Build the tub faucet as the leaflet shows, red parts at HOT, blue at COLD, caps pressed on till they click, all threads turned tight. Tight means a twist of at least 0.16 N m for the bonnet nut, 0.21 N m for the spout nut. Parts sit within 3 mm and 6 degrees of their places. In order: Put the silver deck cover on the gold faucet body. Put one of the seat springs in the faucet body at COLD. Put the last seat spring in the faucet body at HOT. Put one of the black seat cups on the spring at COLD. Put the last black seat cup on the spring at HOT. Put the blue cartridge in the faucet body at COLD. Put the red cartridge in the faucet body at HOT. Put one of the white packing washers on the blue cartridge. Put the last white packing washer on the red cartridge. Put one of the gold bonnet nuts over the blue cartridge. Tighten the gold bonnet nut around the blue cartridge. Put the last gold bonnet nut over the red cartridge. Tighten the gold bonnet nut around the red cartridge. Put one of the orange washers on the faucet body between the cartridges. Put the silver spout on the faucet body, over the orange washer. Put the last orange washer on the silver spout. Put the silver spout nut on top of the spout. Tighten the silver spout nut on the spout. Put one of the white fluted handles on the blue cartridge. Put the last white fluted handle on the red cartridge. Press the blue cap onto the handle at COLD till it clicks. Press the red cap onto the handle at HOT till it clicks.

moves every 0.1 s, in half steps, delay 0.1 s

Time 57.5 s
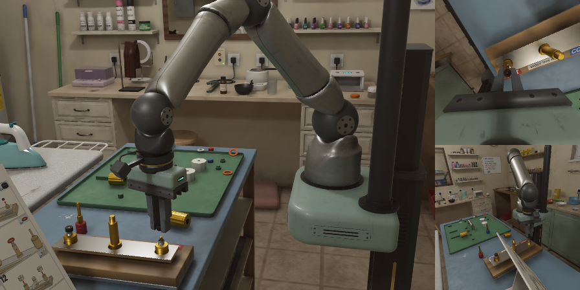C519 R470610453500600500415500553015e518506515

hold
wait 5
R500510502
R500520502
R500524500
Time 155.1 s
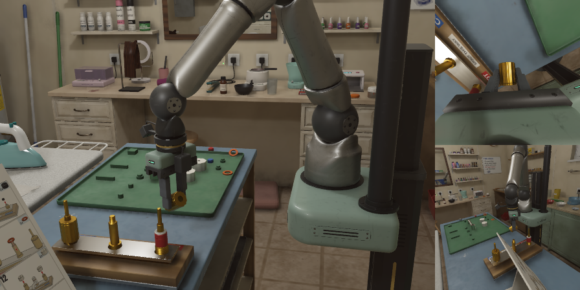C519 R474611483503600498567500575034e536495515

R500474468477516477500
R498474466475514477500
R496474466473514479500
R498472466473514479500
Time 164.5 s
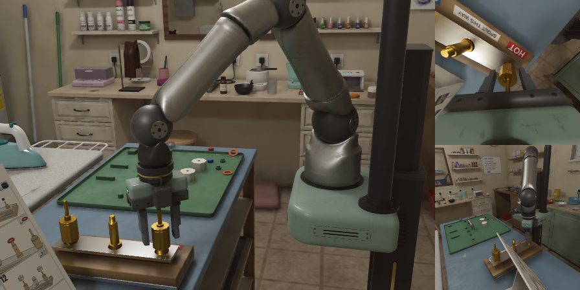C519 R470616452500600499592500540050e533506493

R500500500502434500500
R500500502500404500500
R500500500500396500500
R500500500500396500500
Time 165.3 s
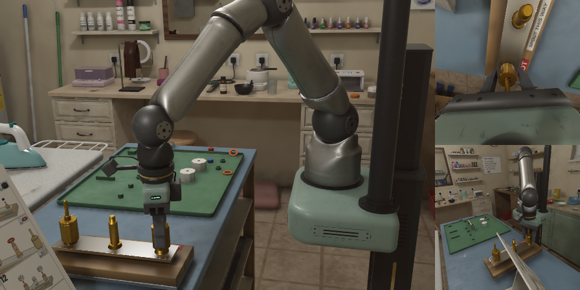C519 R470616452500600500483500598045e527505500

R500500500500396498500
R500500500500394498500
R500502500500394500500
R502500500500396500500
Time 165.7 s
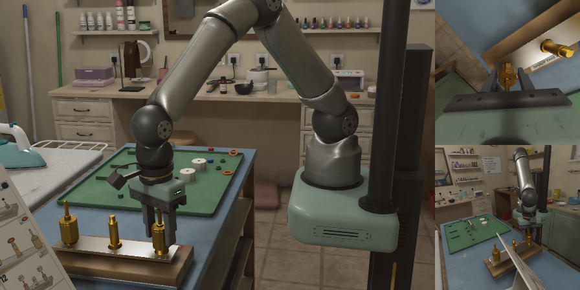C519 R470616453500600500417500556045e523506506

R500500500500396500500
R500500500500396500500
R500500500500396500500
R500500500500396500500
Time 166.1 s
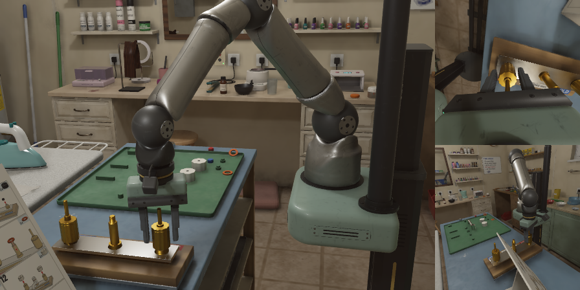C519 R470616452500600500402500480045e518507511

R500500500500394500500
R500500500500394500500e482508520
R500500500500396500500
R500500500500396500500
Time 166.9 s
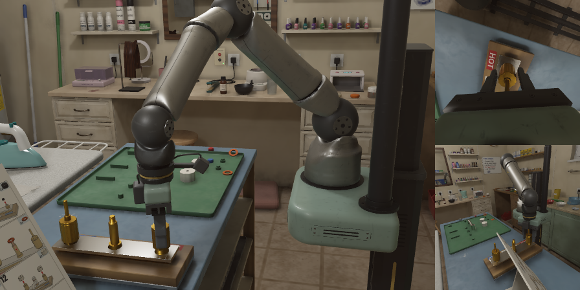C519 R470616453500600500524500403045e508513521

R500500500500462500500
hold
hold
R502500500500500500483
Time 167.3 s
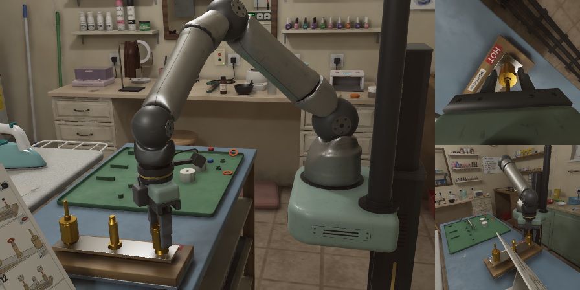C519 R470616453500600500548500412045e506515524

hold
R500500500
hold
R500500500500508500500
R500500500500546500490
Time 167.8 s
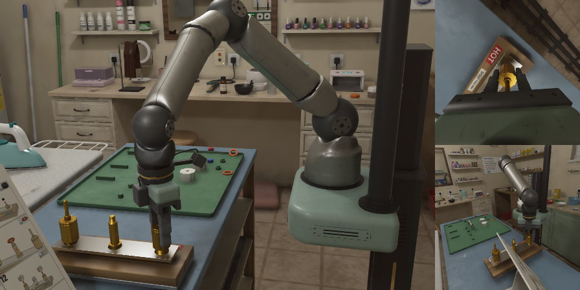C519 R470616453500600500549500413035e506515524

R500500500500586500500
R500500500500602500500
R500500500500606500500
R500500500500606500500
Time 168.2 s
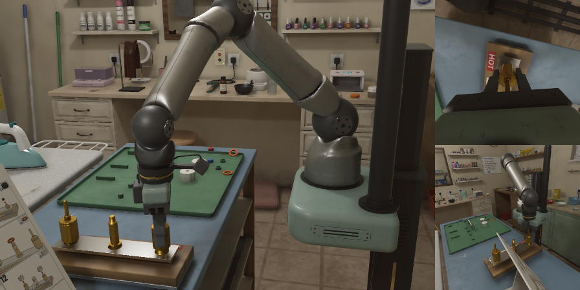C519 R470616452500600500497500400035e510512520

R500500500500606500500
R500500500500606500500
R500500500500606500500
R500500500500606500500
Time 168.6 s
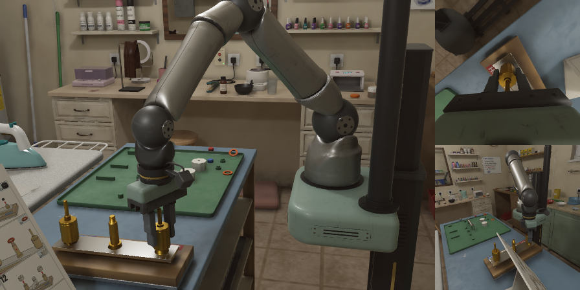C519 R470616452500600500425500433035e515509515

R500500500500606500500
R500500500500606500500
R500500500500606500500
R500500500500606500500
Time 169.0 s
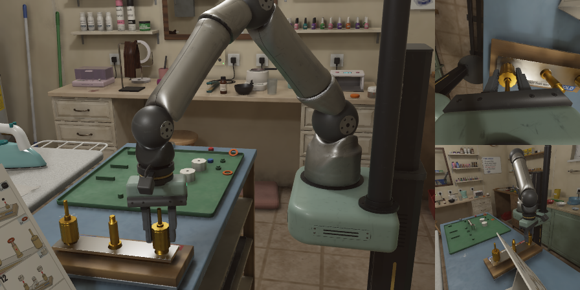C519 R470616452500600500400500508035e520507509

R500500500500606500500
R500500500500606500500
R500500500500606500500
R500500500500606500500
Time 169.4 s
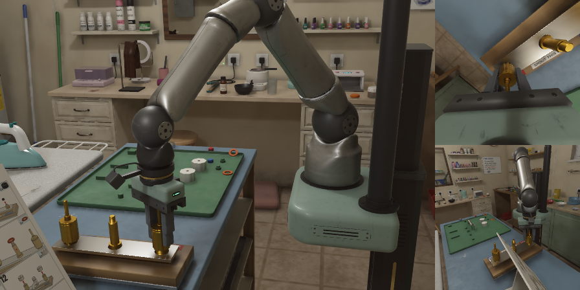C519 R470616452500600500437500578035e524506504

R500500500500606500500
R500500500500606500500
R500500500500608500500
R500500500500606500500
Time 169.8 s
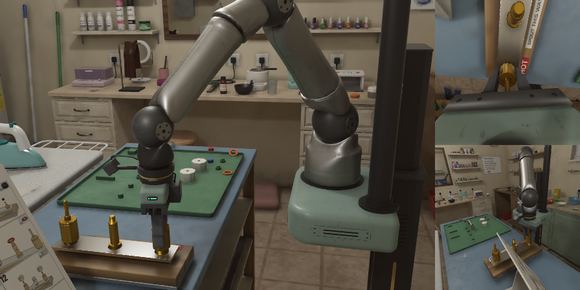C519 R470616452500600500513500599035e528505499

R500500500500598500500
R500500500500562500500
hold
hold
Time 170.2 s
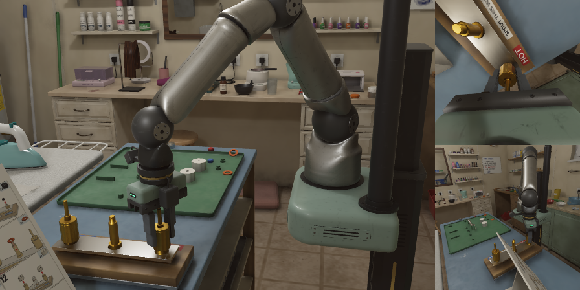C519 R470616453500600500572500570035e531506494

R500500500500500500500
R500500500500508500500
R500500500500544500500
R500500500500584500500
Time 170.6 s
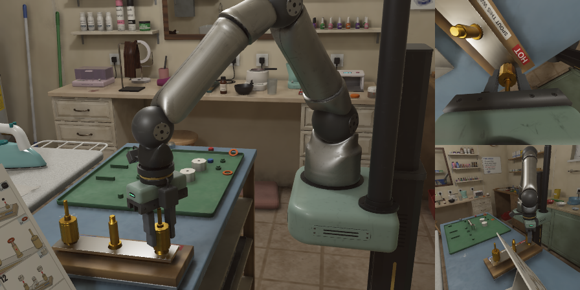C519 R470616453500600500574500567035e532506494

R500500500500602500500
R500500500500606500500
R500500500500606500500
R500500500500606500500
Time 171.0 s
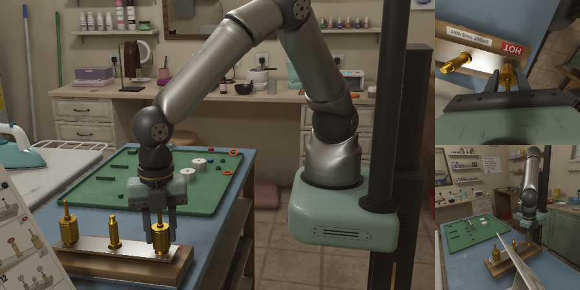C519 R470616453500600500600500502035e535507489

R500500500500606500500
R500500500500600500500
R500500500500562500500
hold
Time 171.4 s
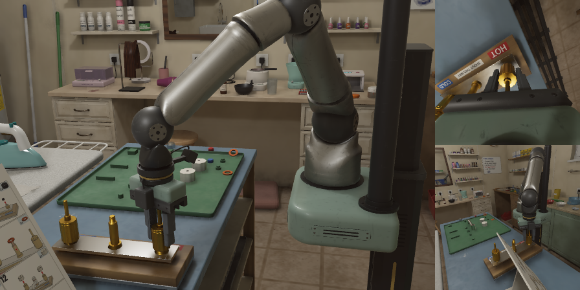C519 R470616452500600500572500431035e539508484

R500500500500502500500
hold
R500500500500500500511
hold
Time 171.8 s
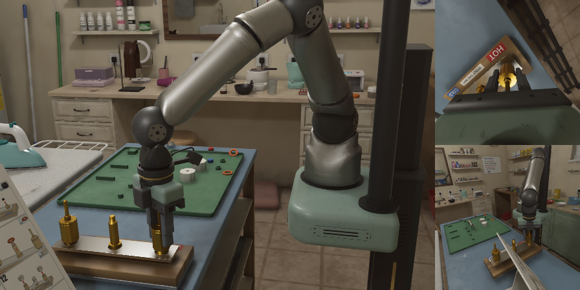C519 R470616452500600500565500424035e540509483

hold
hold
R500500500500492500500
R500500500500456500500
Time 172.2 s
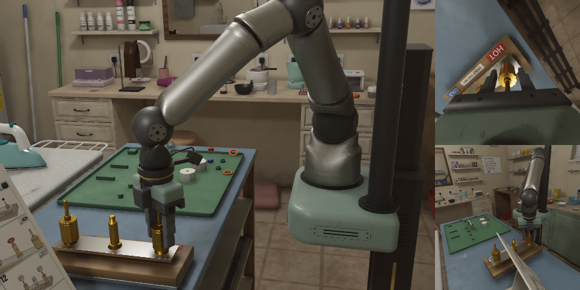C519 R470616452500600500566500425046e540509483

R500500500500416500500
R498500500500398500500
R500500500500394500500
R500500500500394500500
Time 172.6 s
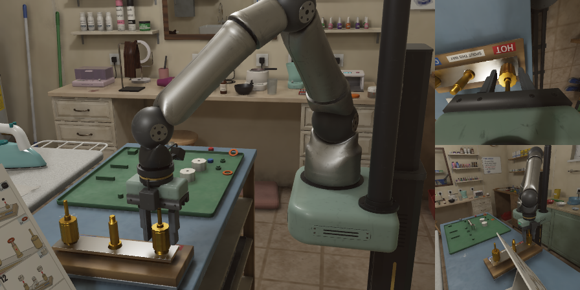C519 R470616452500600500597500478046e537507487

R500500500500394500500
R500498500500394500500
R500498500500394500500
R500500500500394498500e484498520
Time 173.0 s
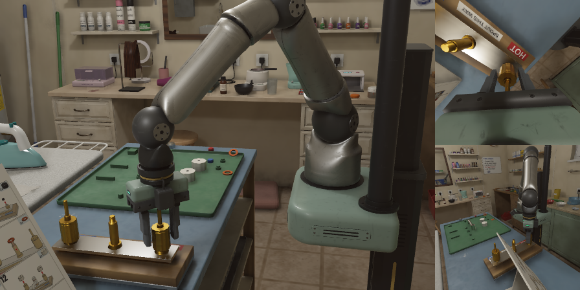C519 R470616452500600500583500555046e533506493

R500502500500394498500
R500502500500394500500
R500500502500394500500
R500500500500396500500
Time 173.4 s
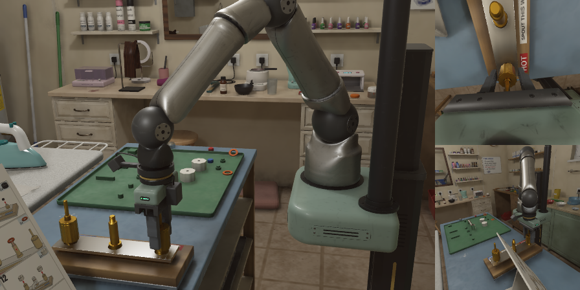C519 R470616453500600500517500598046e529506497

R500500500500396500500
R500500500500394500500
R500500500500394500500
R500500500500394500500
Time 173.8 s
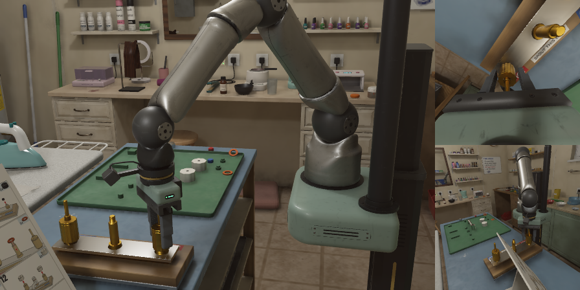C519 R470616453500600500441500581046e525506503

R500500500500394500500
R500500500500394500500
R500500500500394500500
R500500500500396500500
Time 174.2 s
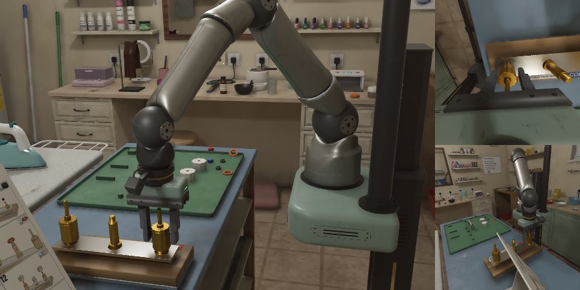C519 R470616453500600500401500513046e520507508

R500500500500396500500
R500500500500394500500
R500500500500394500500
R500500500500394500500
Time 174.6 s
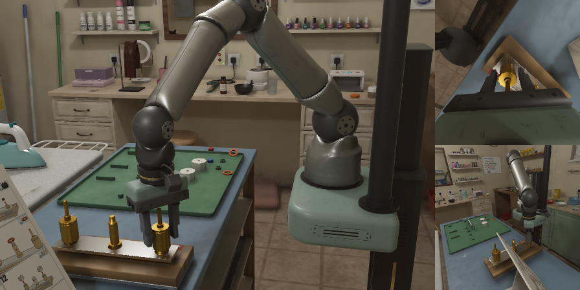C519 R470616453500600500422500437046e515508514

R500500500500394500500
R500500500500394500500
R500502500500394500500
R500500500500396500500
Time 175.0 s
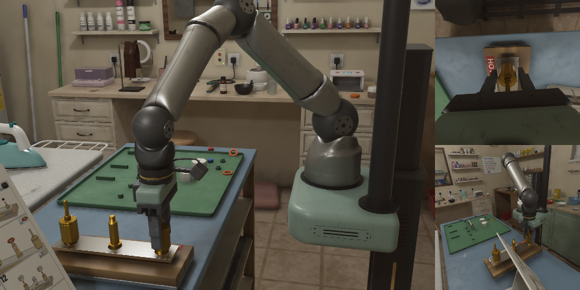C519 R470616453500600500492500400046e510512520

R500500500500396500500
R500500500500394500500
R500500500500400500500
R500500500500438500500
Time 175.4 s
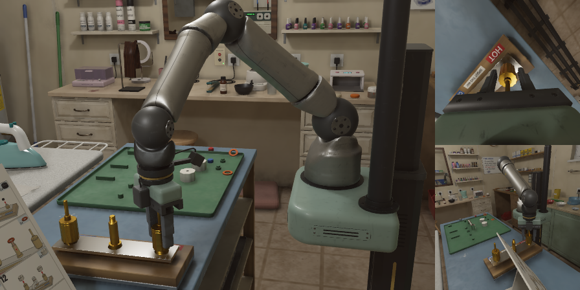C519 R470616453500600500566500424046e505516525

hold
hold
hold
R500500500500500500482
hold
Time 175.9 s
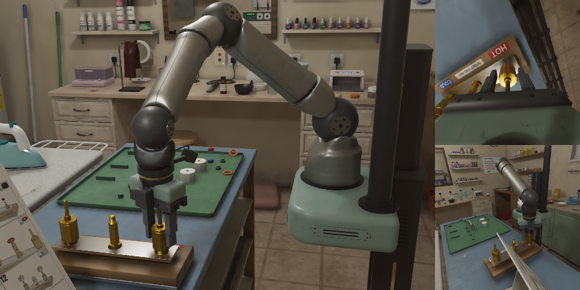C519 R470616453500600500578500437046e503518527

hold
R500500500
R500500500500524500500
R500500500500568500490
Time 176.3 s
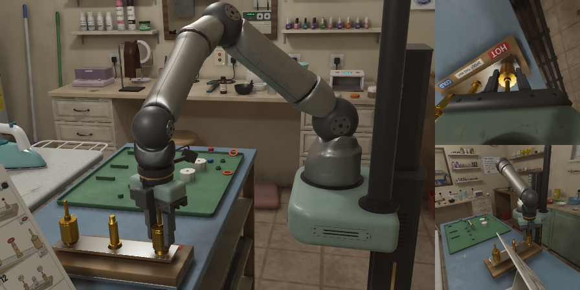C519 R470616453500600500576500436036e503518527

R500500500500596500500
R500502500500604500500
R500502500500606500500
R500502500500606500500
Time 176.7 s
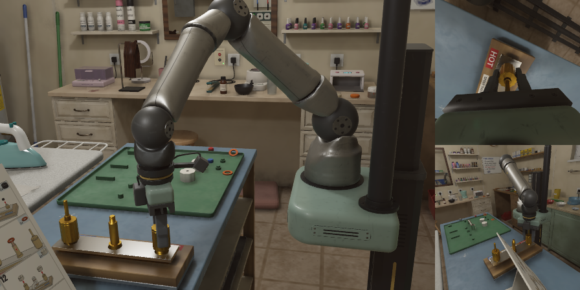C519 R470616452500600500516500401036e507514523

R500500500500606500500
R500500500500606500500
R500500500500606500500
R500500500500606500500
